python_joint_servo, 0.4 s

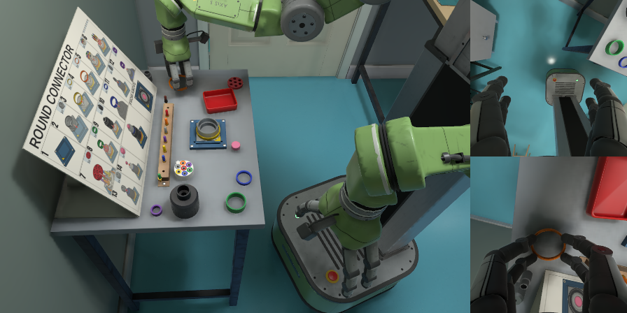R joints 31 7 30 61 138 122 21, 475 -433 31, 0 0 -100, 6 100 0, 37, tips 19 -26 146, 18 28 146, -18 28 146, -18 -28 146. L joints 1 -45 90 67 120 148 -151, 404 200 176, 0 0 -100, 0 -100 0, 126, tips 18 74 147, 18 -74 147, -18 -74 147, -18 74 147. Torso joints 748. Base. Camera 667 343 749, -26 -52 -81, -92 40 4
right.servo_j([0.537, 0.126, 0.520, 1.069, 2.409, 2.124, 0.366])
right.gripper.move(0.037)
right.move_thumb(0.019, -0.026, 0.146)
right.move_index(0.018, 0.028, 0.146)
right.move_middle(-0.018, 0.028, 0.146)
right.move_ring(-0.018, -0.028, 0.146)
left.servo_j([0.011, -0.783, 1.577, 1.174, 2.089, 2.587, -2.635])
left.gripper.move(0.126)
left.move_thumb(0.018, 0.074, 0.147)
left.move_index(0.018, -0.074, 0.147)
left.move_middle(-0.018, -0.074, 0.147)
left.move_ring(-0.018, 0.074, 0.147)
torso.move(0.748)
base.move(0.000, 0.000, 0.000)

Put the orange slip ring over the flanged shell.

right.servo_j([0.402, -0.041, 0.658, 1.213, 2.293, 2.311, 0.370])
right.gripper.move(0.022)
right.move_thumb(0.019, -0.021, 0.145)
right.move_index(0.018, 0.020, 0.144)
right.move_middle(-0.018, 0.021, 0.145)
right.move_ring(-0.018, -0.019, 0.144)
